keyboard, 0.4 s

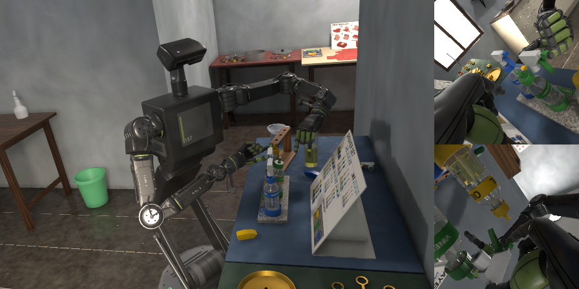R 132 633 1287, 94 -28 -19, 21 2 98, 49, tips 19 4 125, 14 90 127, 6 45 63, -10 43 56, -22 41 51. L 271 636 1295, -18 96 -19, 66 26 70, 64, tips 15 7 125, 15 -100 125, 6 -44 74, -10 -40 66, -22 -39 59. Base. Camera 1642, -5 41 91, 99 11 0

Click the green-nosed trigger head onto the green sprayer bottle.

R> f1 x15 thumb -2 0 0 L> x1
